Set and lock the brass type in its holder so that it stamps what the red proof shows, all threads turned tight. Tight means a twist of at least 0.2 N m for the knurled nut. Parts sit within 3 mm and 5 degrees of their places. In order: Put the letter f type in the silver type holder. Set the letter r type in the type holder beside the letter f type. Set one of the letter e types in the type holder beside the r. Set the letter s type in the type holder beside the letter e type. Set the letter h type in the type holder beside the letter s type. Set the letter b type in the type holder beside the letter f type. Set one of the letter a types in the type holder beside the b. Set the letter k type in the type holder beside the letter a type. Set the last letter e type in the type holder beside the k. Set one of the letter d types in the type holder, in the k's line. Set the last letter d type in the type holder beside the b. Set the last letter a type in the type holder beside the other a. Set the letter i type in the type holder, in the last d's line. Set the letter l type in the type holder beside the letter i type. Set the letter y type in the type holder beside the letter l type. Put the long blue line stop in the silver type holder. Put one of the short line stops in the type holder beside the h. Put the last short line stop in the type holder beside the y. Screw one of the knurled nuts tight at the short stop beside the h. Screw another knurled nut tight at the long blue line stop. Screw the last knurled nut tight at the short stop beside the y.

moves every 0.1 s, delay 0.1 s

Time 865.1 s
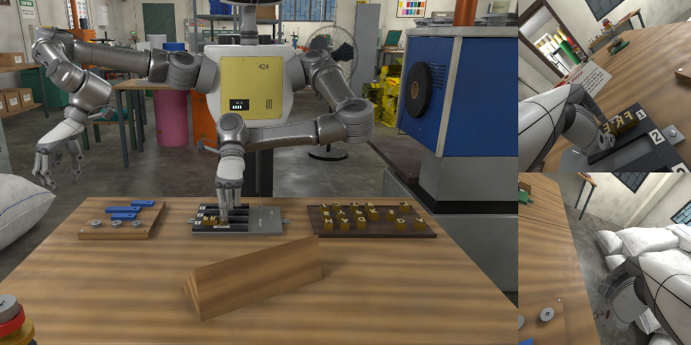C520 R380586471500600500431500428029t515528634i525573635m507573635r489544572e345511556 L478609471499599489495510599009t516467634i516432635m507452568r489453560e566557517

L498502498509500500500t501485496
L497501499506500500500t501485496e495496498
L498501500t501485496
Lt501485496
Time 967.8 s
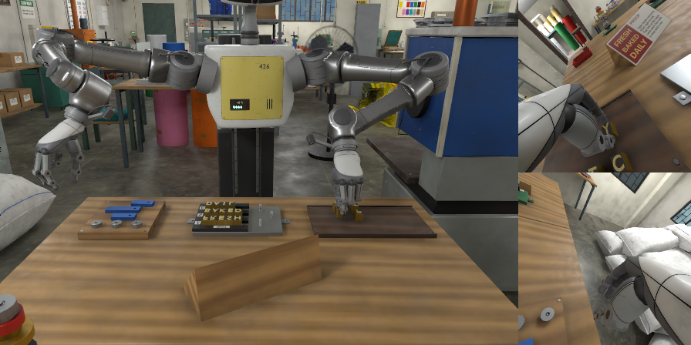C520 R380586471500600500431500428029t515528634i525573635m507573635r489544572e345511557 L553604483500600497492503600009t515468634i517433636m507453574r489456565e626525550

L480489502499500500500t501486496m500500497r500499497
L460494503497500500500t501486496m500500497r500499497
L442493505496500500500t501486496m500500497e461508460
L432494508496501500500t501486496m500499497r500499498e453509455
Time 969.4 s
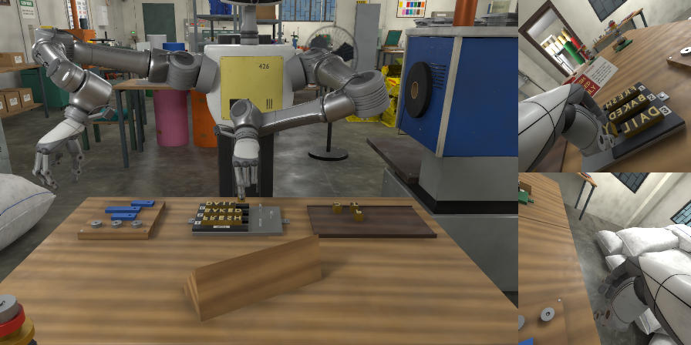C520 R380586471500600500431500428029t515528634i525573635m507573635r489544572e345511556 L488603494501599484493516598009t515468634i517433636m507452568r489453560e572538515

L501506500500500501500t502485496
L501513500t502486496
L501513500t502486496
L500507501t502486496
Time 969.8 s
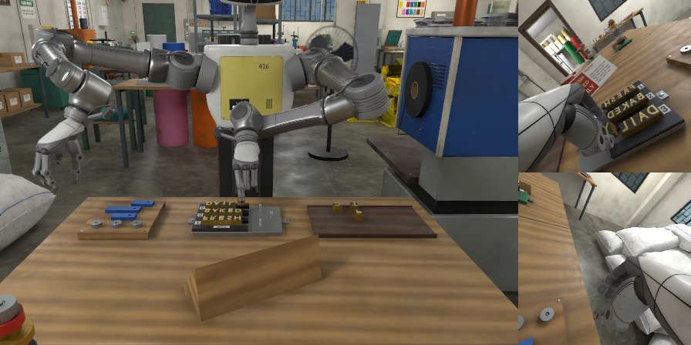C520 R380586471500600500431500428029t515528634i525573635m507573635r489544572e345511556 L488606493500599484493516598009t515468634i517433636m507452568r489453560e572542516

L500503503t502485496
L500501503t502485496
L500501501504500500500t502486496e499496499
L500501499508500500500t502486496
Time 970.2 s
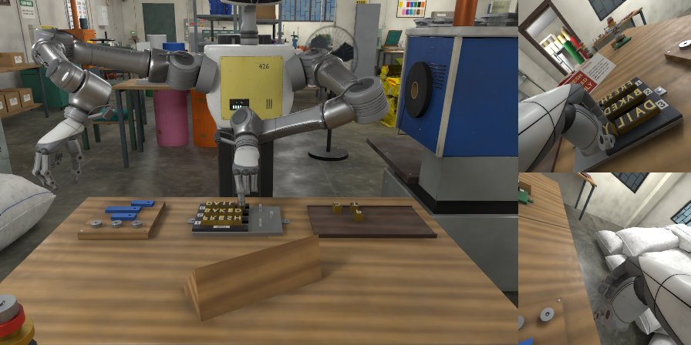C520 R380586471500600500431500428029t515528634i525573635m507573635r489544572e345511557 L487608494500599484493516599009t516468634i517433636m507452568r489453560e572542515

L499501497509500500500
L498502497509500501500
L498501499
L499500500
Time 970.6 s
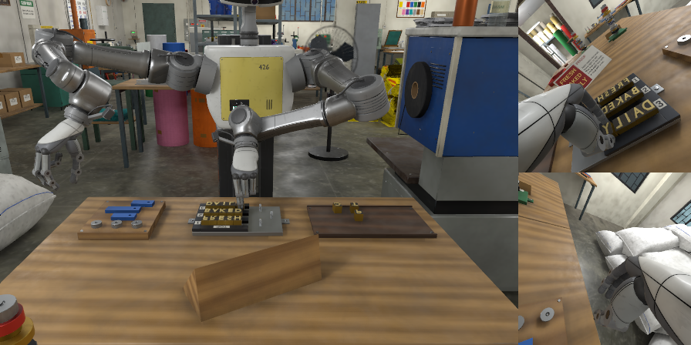C520 R380586471500600500431500428029t515528634i525573635m507573635r489544572e345512557 L486610493499600497493503600009t516468634i517433636m507452568r489453560e572541515

L499499501500500500500
hold
hold
hold
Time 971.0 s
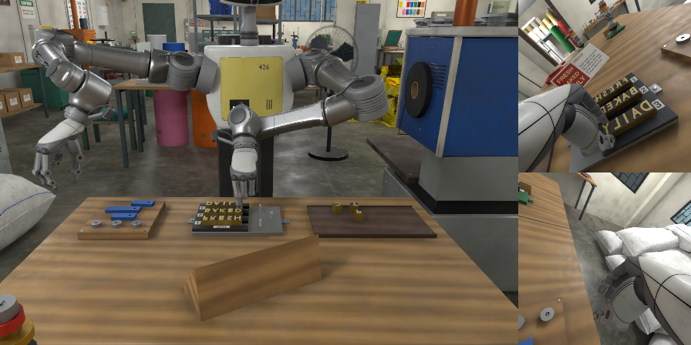C520 R380586471500600500431500428029t515528634i525573635m507573635r489544572e345512557 L486610493500600498493502600009t516468634i517433636m507452568r489453560e572541515

R508502504508494494500t500501500i500499500 L501500501t501493498i501507498
R516506508516486487500t500506499i500497499m500498499r500500498 Lt500501500i500501500
R531515514523475484500t500501500i500499500m500500501r500500499 Li500499500
R544523520522466486500r500500501 L500499501
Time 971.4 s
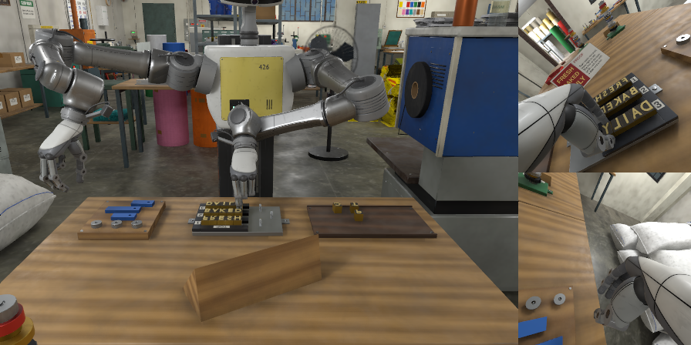C520 R387589475512597522448525418024t515531633i525571635m507572635r489544570e345513555 L486610493499600498493502600011t515469634i517432636m507452568r489453560e572541515

R550531525502462496500m500501501r500500501 L501497501t500501500i500499500
R548535529479464504500 L501493501
R539527528471472505500 L503484502t500502500i500498500
R526517520475482502500 L506478501e505485500
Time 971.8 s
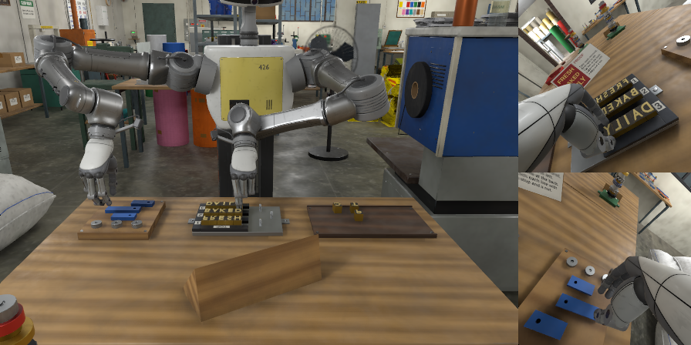C520 R405603485500599511493511401027t515529634i525572635m507573636r489544571e344516557 L486607493499600498493502600014t515471634i517430636m507452568r489453560e573539515

R513508510486491499500 L512483498t500501500i500497500m500500502r500502504e512486502
L522490495t500499500i499498500m500501506r500503507e520490505
R502500501 L543490490m500500506r500503507e540488512
L562486487m500500505r500501506e559483522
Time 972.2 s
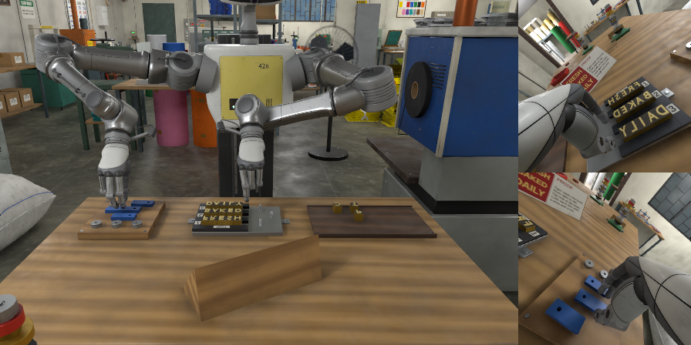C520 R408606487501600498501498400027t515529634i525572635m507573636r489544571e344516559 L496601490500600498493502600015t515471634i516427636m507453573r489456567e583534518

L572483487501500500500m500499504r500500504e567480530
L574484488m500500502e565479537
L573486490m500500502e558482542
L572486491m500500502r500500501e554481546
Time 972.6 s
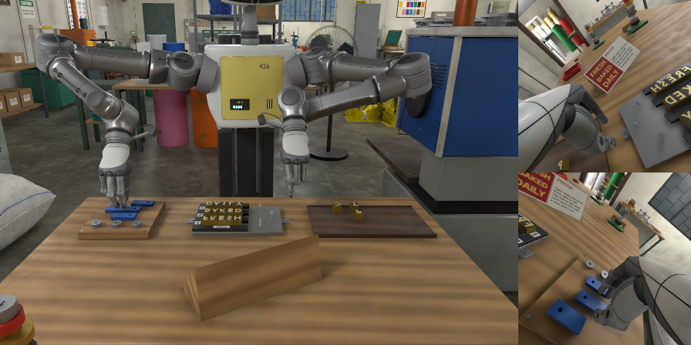C520 R408605487501600498501498400027t515529634i525572635m507573636r489544571e344516559 L527594485499600498493501600015t515471634i516427636m507452576r489456571e610525534

L572488494m500500502e548482549
L573488496m500500502
L573490499
L573491501501500500500m499500502
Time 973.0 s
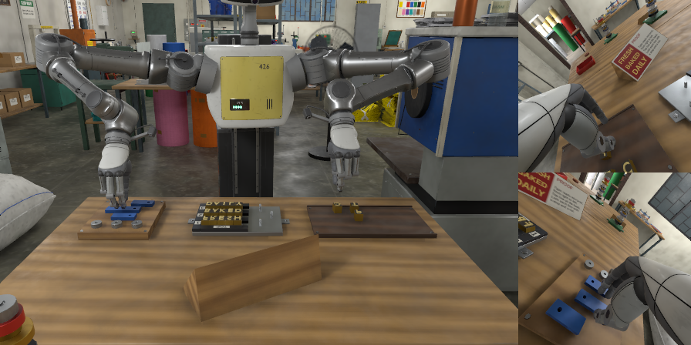C520 R408605487501600498501498400027t515529634i525572635m507573636r489544571e344516559 L558590483500600499493501600015t515471634i516427636m507452579r489457571e630518557

L573492503e525482552
L572492504m500501501
L570493506
L566494507
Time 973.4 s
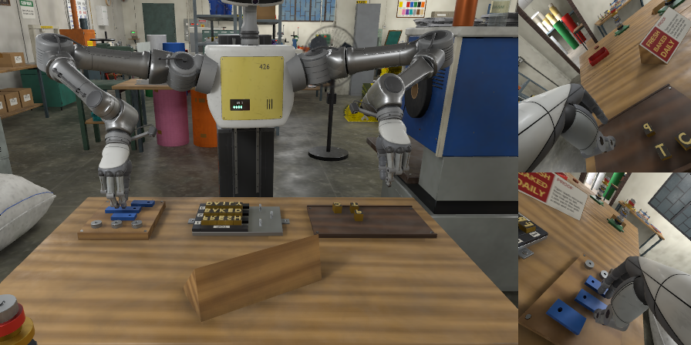C520 R408605487501600498501498400027t515529634i525572635m507573636r489544571e344516559 L588587485499600500493500600014t515471634i516427636m507453580r489457571e639512580

L550496506
L531497504
L513498501
L503499501
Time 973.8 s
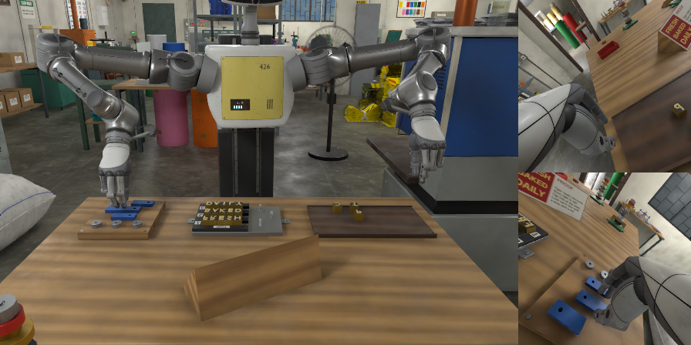C520 R409605487500600498501498400027t515529634i525572635m507573636r489544571e344516559 L603586487499600500493500600014t515471634i516427636m507453580r489457571e641510589

L500499501
L500499501
R500500501
R499504501499500501500
R499509501
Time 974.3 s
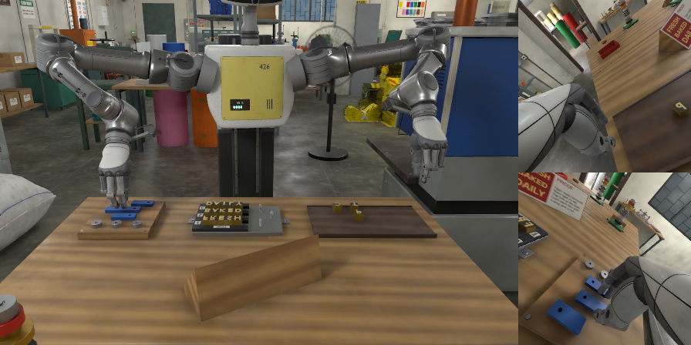C520 R408606487500600498501498400027t515529634i525572635m507573636r489544571e344517558 L603586487500600500493500600014t515471634i516427636m507453580r489457571e641510589

R499510501
R500509501
R500507501
R500505501m500501500
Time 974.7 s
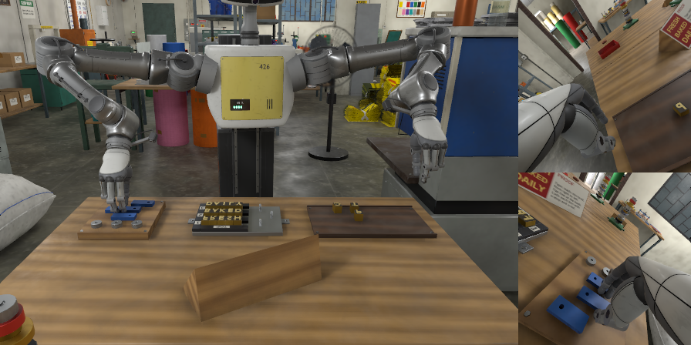C520 R408610487500600498501498400026t515529634i525572635m507571635r489544571e344519557 L603586487500600500493500600014t515471634i516427636m507453580r489457571e641510589

R500504501
Rm500504501
hold
Rt500499501m501504502
Rt500500501i500498500m501502502
Rt501504500i500495500m500498501
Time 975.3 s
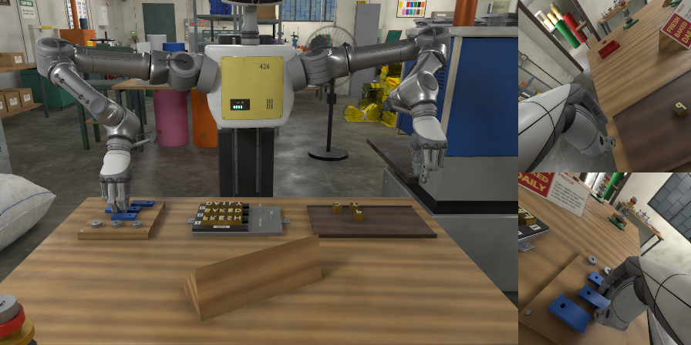C520 R408610487499600497501497400026t515530634i525572635m507571635r489544571e344519557 L603586487500600500493500600014t515471634i516427636m507453580r489457571e641510589

Rt501505500i500495500m500496501
R499502501i500495500m500501500
R499501501t500501500i500499500m500499500
Rt501507498i500497499m500497499r500500499
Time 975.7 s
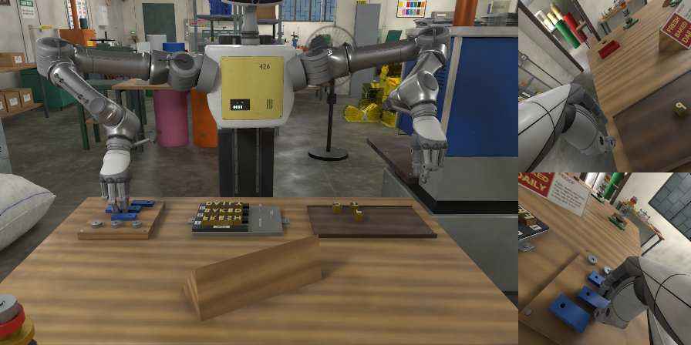C520 R408610487500600498501498400022t515530635i526568636m507569635r489544571e344519557 L604586487500600500493500600014t515471634i516427636m507453580r489457571e641510589

Rt501513496i499494498m500494498r500500497
Rt502518495i499492497m500493497r500500497
R500500501t501516495r500500497
Rt501516496m499493498r500500497
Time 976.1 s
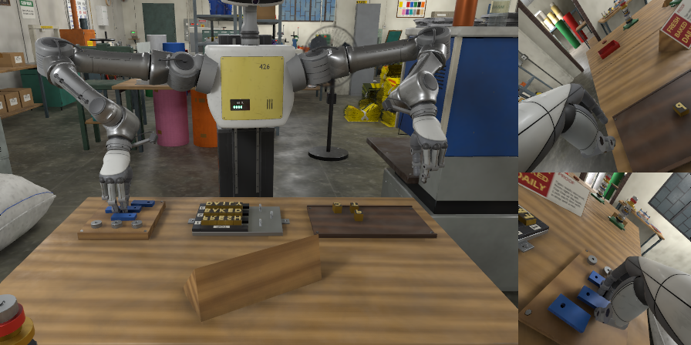C520 R408610487500600498501498400019t515532634i526567635m507568635r489544568e344519557 L603586487500600500493500600014t515471634i516427636m507453580r489457571e641510589

Rt501516496r500500497
R500497500t501516496r500501497
R500493501t501516495r500501497
R500487501t501516495m500493497r500501497
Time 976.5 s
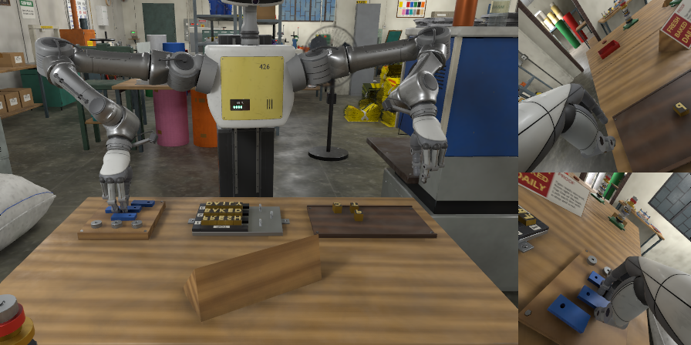C520 R408609487500600498501498400019t515532634i526567635m507568635r489544564e344518557 L603586487500600500493500600014t515471634i516427636m507453580r489457571e641510589

R500481501t501516496r500501497
R502478501t501515496
R505480501t501516496r500501498
R513488500t501516495r500501499
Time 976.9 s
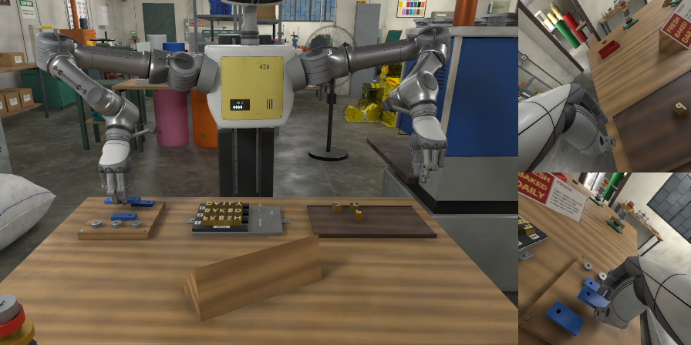C520 R409601487499600498501498400019t515532634i526567635m507567635r489546561e344514559 L603586487500600500493500600014t515471634i516427636m507453580r489457571e641510589

R523494499t501516495
R545498498t501516495
R566499497t501516495e524539440
R577499496t501516496e537544429
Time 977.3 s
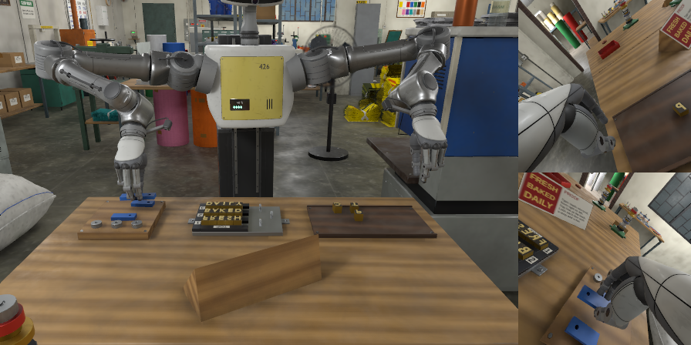C520 R427600486500600498501498400019t516532634i526567635m507568635r489546560e349525545 L603586487500600500493500600014t515471634i516427636m507453580r489457571e641510589

R579499496t501516496e548543428
R578500497t501516496e559541432
R577502497t501516495e567536438
R577504497t501516495e574529445
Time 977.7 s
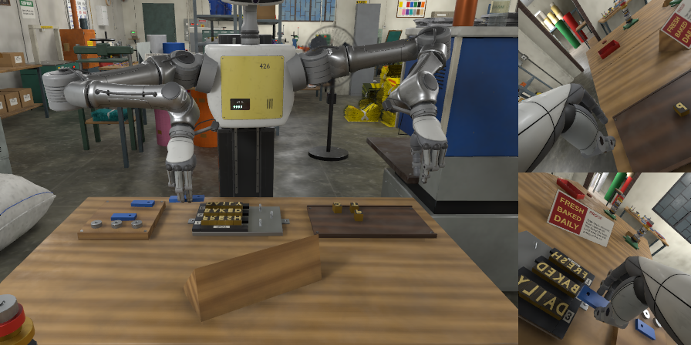C520 R464601484499600498501498400019t515532634i526567635m507568635r489546560e373542516 L603586487500600500493500600014t515471634i516427636m507453580r489457571e641510589

R577505497499500500500t501516495e577525454
R575506497t501516495e577522464
R569506498499499500500t501516495e571517474
R552504499t501516495e554513485
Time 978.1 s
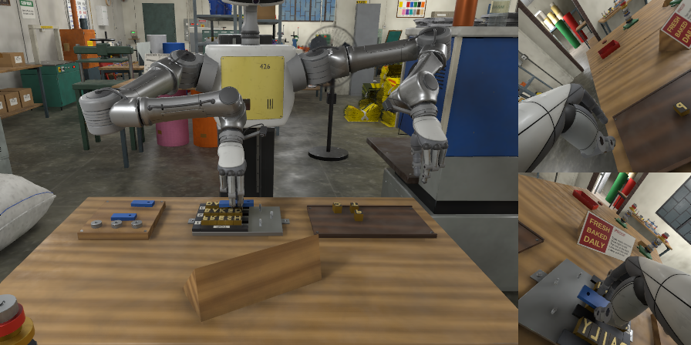C520 R495604483498600497501497400019t516532634i526567635m507568635r489546560e405550500 L604586487500600500493500600014t515471634i516427636m507453580r489457571e641510589

R532502500t501516495e533508493
R513501500t501516495e514503497
Rt501516496
Rt501516496
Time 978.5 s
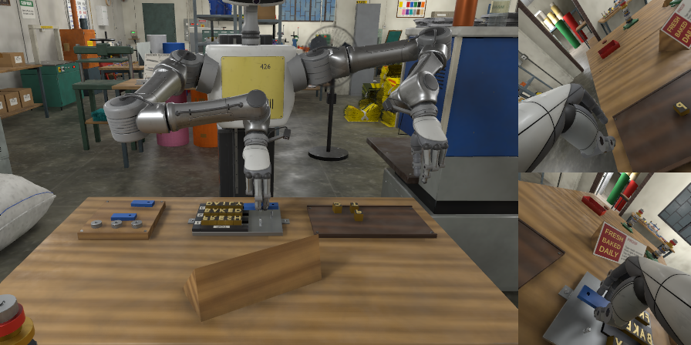C520 R501605483499600497502497400019t515532634i526567635m507567635r489546560e414552498 L604586487500600500493500600014t515471634i516427636m507453580r489457571e641510589

Rt501516495
Rt501516495
Rt501516495
R498499501t501516495
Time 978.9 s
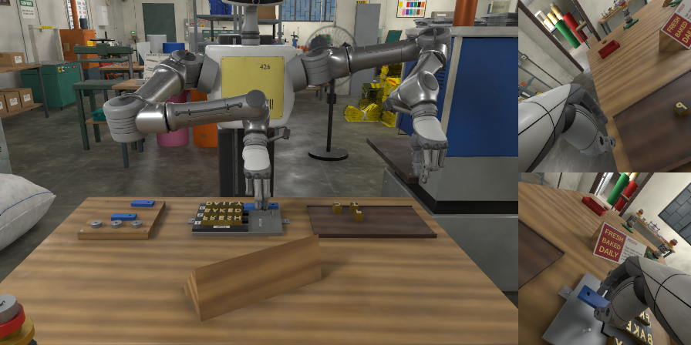C520 R501605483499600497502497400019t516532634i526567635m507568635r489546560e414552498 L604586487499600500493500600014t515471634i516427636m507453580r489457571e641510589

R497499501t501516495
Rt501516495
Rt501516495
Rt501516495
Rt501516496
R499500500501501501500t501516496
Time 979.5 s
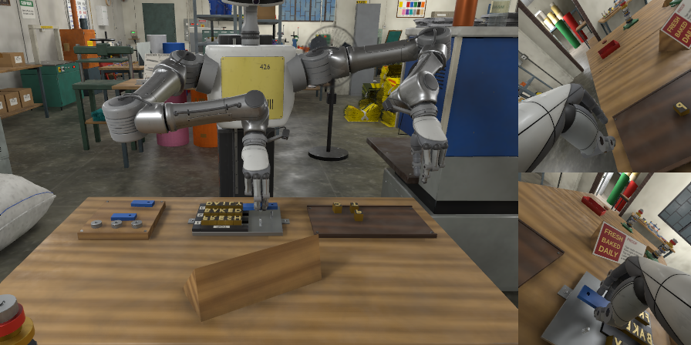C520 R500605483499600497502497400019t516532634i526567635m507568635r489546560e413552498 L604586487499600500493500600014t515471634i516427636m507453580r489457571e641510589

R499502498502502502500t501516495e505496498
R499502498502502502500t501516495
Rt501516495
Rt501516495
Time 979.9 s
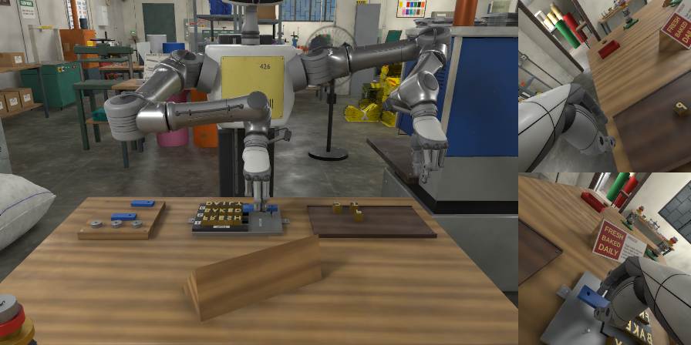C520 R500606482497600499499499400019t516532634i526567635m507568635r489546560e415551498 L604586487500600500493500600014t515471634i516427636m507453580r489457571e641509589

Rt501516495
Rt501516495
R499499501t501516495
R498499501500501500500t501516495
R499500501t501516495
Rt501516495
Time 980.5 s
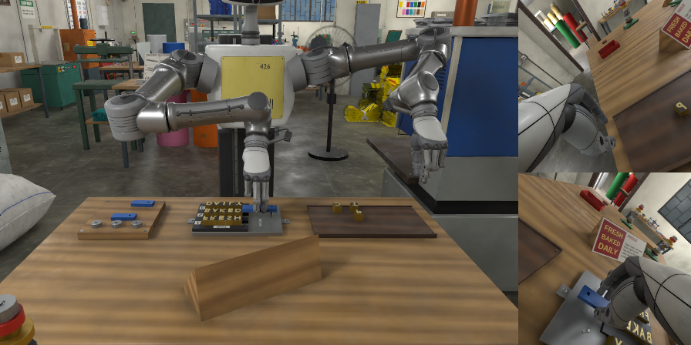C520 R500606482496600499498499400019t516532634i526567635m507568635r489546560e415551498 L604586487500600500493500600014t515471634i516427636m507453580r489457571e641509589

R499501501t501516495
Rt501516495
R498500501t501516495
R499500502t501516495
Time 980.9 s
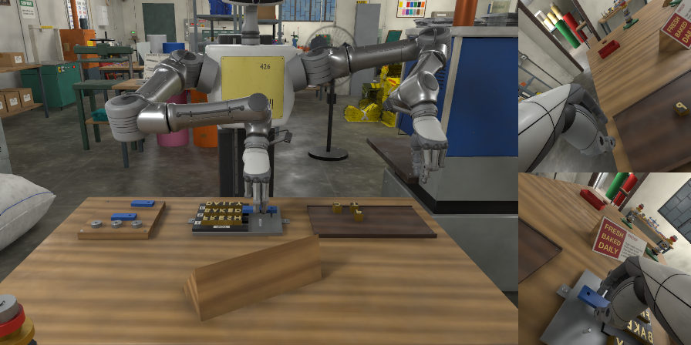C520 R500607482496600499498499400019t516532634i526567635m507568635r489546560e415552498 L604586487500600500493500600014t515471634i516427636m507453580r489457571e641509589

R499501502t501516495
R499503501t501516495
R499505501t501515496
R499506501t501515495
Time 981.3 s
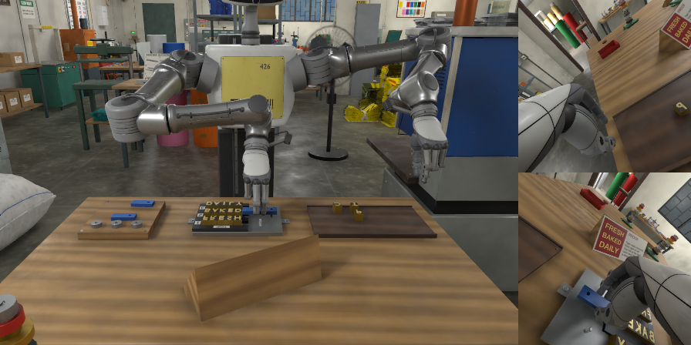C520 R500609482496600499498499400019t516532634i526567635m507568635r489546560e415553498 L604586487500600500493500600014t515471634i516427636m507453580r489457571e641509589

R499504500500498499500t501515495
R499502500500495499500t501516495
R499500501500499500500t501516496
R499499503500508500500t501515496e509497497
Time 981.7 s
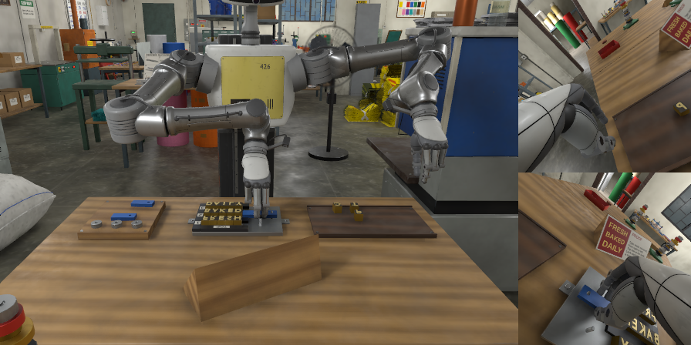C520 R500610482497600499501500400019t516532634i526567635m507567635r489546560e414553499 L604586487500600500493500600014t515471634i516427636m507453580r489457571e641509589

R499499503500509500500t500515496m499492497e511493496
R500500502500502500500t500515496m499491496e505491497
R499502501500497500500t500515496e498491498
R498503501500496500500t500515496e498497500
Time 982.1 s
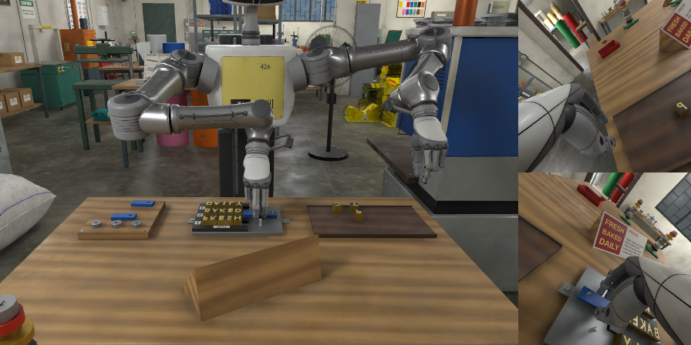C520 R500611482497600499496499400019t516532634i526567635m507568635r489546560e416550497 L604586487499600500493500600014t515471634i516427636m507453580r489457571e641509589

R499502501t500515496
R499501501500499500500t500515496
Rt500515496m500492497
Rt500515495
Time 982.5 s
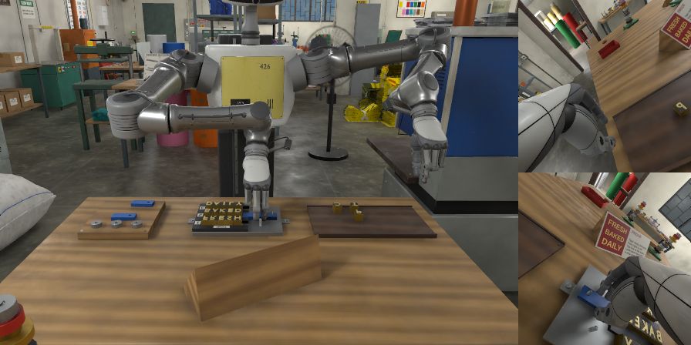C520 R500612482497600499499499400019t516532634i526567635m507568635r489546560e416550497 L604586487500600500493500600014t515471634i516427636m507453580r489457571e641509589

Rt500515495
Rt500508498i499496499m500496498
Rt500500501i500499500m499500500
R499499501t500499500i500501500
Rm500501500
R499498501t500499500i500501500
R499494501t500499500i500501500m500501500
R498487501t500498500i500503500m500503500
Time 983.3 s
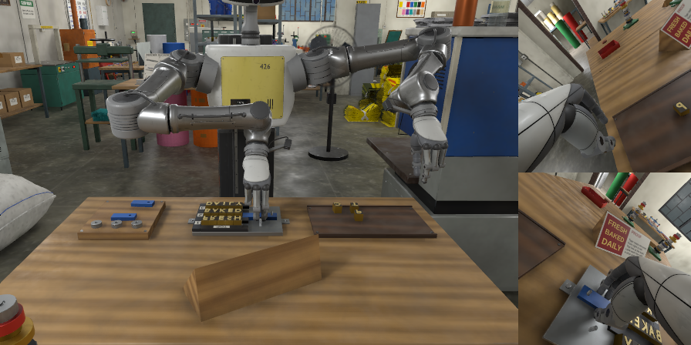C520 R500611482497600499499499400024t515530634i526570635m507570635r489546560e416549497 L604586487500600500493500600014t515471634i516427636m507453580r489457571e641509589

R496479501m500502500r500499502
R491479502r500499505
R485487504r500499506
R470494507m500501500r500499506
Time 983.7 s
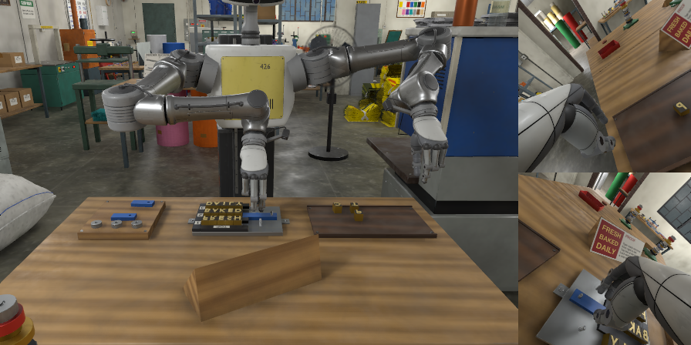C520 R497604483497600499499499400027t515529634i526572635m507572635r489545565e412545497 L604586487499600500493500600014t515471634i516427636m507453580r489457571e641509589

R450495510500501499500r500499505
R435494513r500499504
R431495514500501499500
R432497515e434486537
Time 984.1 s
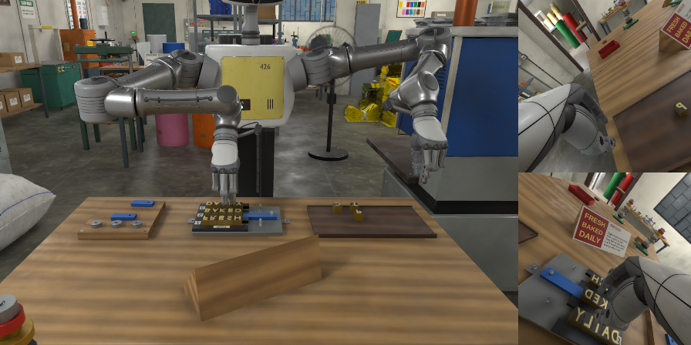C520 R469602488499600499497498400028t515528634i526572635m507573635r489544571e388539506 L603586487499600500493500600014t515471634i516427636m507453580r489457571e641509589

R433499514500501500500r500500501
R432501514500501500500
R432503514500501499500
R433505514
